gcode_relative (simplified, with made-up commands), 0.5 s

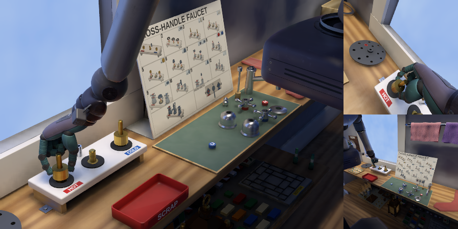R 499 382 86, -5 8 -100, 83 56 1, 12, tips 2 27 124, 28 65 126, 6 44 69, -10 42 62, -22 40 55. Base. Camera -370 872 734, 64 -61 -47, -69 -73 1

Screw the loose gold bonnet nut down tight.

G91 G1 X0.0 Y0.0 Z0.0 A0.0 B0.0 C0.0 S3.6
M100 (thumb) 6.2 -11.1 1.1
M100 (index) -7.4 11.9 2.9
